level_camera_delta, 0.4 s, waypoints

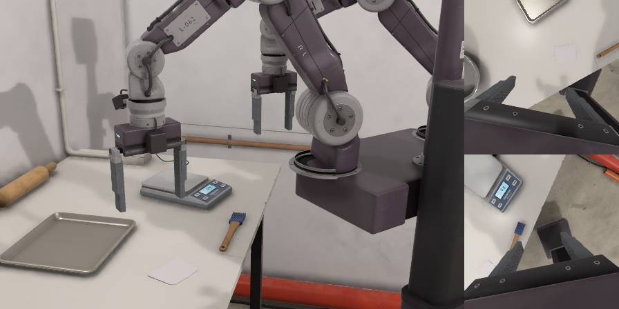R 110 383 1368, 1 100 0, 90 -1 43, 82. L -151 401 937, 0 100 0, 84 0 54, 110. Camera 632, 0 32 95, 100 -1 0

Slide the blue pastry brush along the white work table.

R441586429500537501478 L500500500
